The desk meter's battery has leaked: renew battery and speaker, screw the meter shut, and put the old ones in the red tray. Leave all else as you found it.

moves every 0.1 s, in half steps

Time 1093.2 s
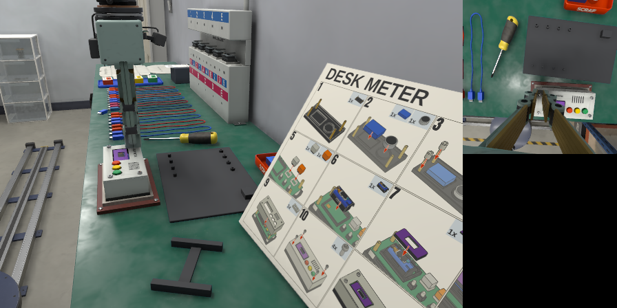C523 R447566428500600500533500405014e380384433

R500500500500420500500
R500500500500420500500
R500502500500420500500
R500500500500420500500
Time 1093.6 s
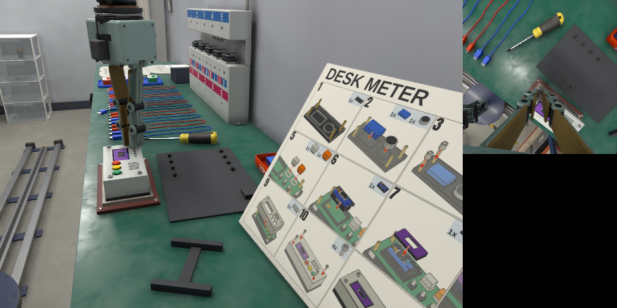C523 R447566428500600500581500442014e381384433

R500500500500420500500
R500500500498420499500
R500500500498420499500
R500500500500420500500
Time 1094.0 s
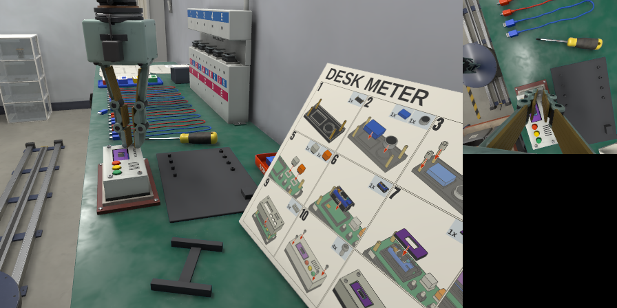C523 R447566428500600500600500500014e380384433

R500500500500420500500
R500500500500420500500
R500500500500420500500
R500500500500420500500
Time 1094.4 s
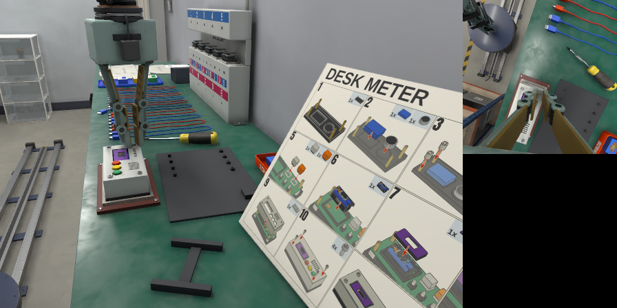C523 R447566428500600500581500558014e380384433

R500500500500420500500
R500500500500420500500
R500500500500428500500
R500500500500456500500
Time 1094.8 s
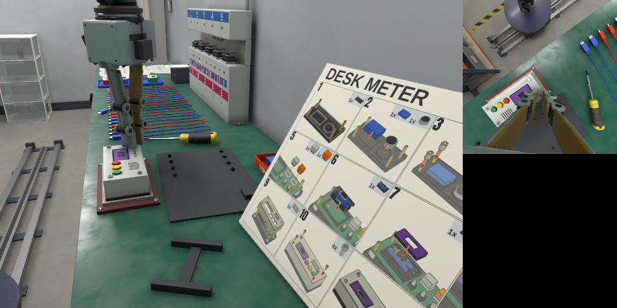C523 R447566428500600500535500594014e381384433

R500500500
hold
R500500500500502500493
R500500500
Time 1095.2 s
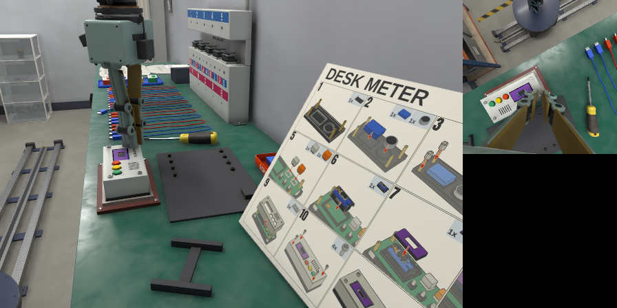C523 R447566428500600500529500596012e381384433

hold
hold
R500500500500508500500
R500500500500538500500
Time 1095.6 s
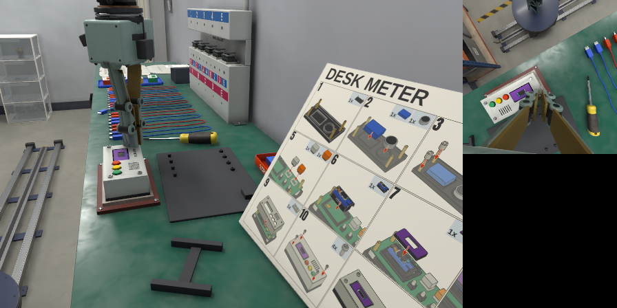C523 R447566428500600500531500595008e380384433

R500500500500566500500
R500500500500578500500
R500500500500580500500
R500500500500582500500
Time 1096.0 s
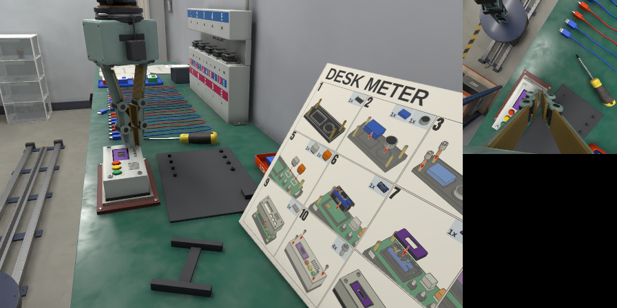C523 R447566428500600500577500564008e381384433

R500500500500582500500
R500500500500580500500
R500500500500580500500
R500500500500580500500
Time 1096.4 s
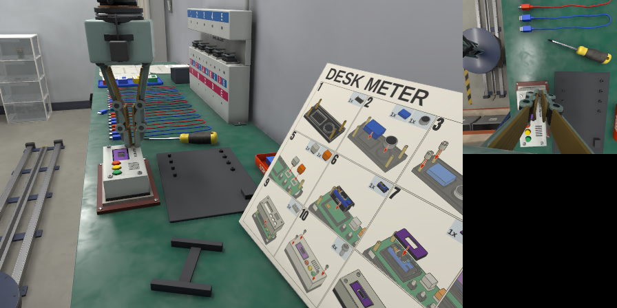C523 R447566428500600500600500507008e381384433

R500500500500580500500
R500500500500580500500
R500500500500580500500
R500500500500580500500
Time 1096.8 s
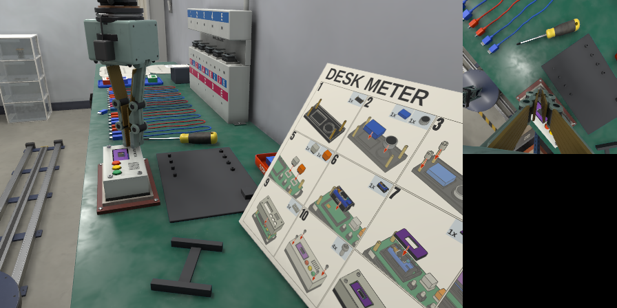C523 R447566428500600500585500448008e381384433

R500500500500580500500
R500500500500580500500
R500500500500580500500
R500500500500580500500
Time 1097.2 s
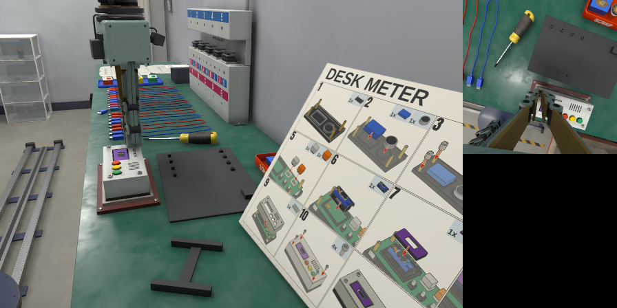C523 R447566428500600500539500408008e381384433

R500500500500580500500
R500500500500582500500
R500500500501580498500
R500500500501580498500
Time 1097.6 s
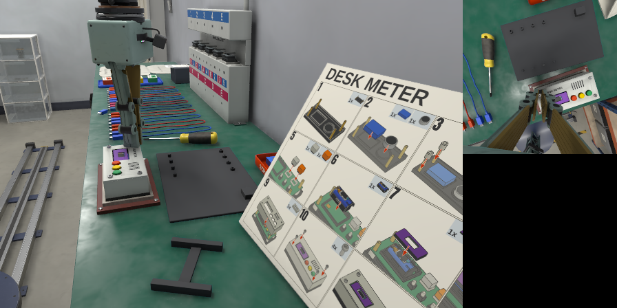C523 R447566428500600500478500402008e381384433

R500500500500580500500
R500500500500580500500
R500500500500580500500
R500500500502580501500
